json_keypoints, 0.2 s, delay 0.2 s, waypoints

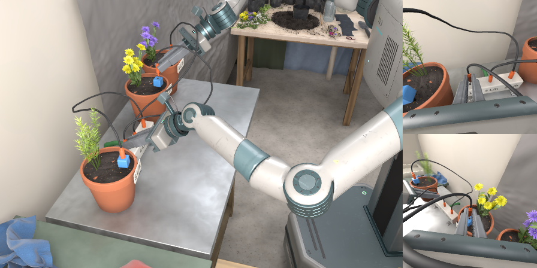R 773 -150 210, 81 32 -49, 38 -93 0, 11. L 865 101 101, 79 -28 -54, -33 -94 -1, 11. Base. Camera 675 1020 879, -2 -77 -63, -100 4 -1
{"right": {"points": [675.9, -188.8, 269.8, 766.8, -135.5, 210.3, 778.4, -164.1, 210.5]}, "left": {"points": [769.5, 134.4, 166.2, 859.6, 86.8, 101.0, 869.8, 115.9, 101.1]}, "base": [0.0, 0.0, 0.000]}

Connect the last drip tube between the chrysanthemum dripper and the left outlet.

{"right": {"points": [680.2, -190.3, 263.2, 772.8, -142.3, 203.0, 780.4, -160.8, 203.3]}, "left": {"points": [771.2, 137.3, 160.0, 863.0, 94.7, 94.8, 869.7, 113.6, 94.9]}, "base": [0.0, 0.1, 0.000]}
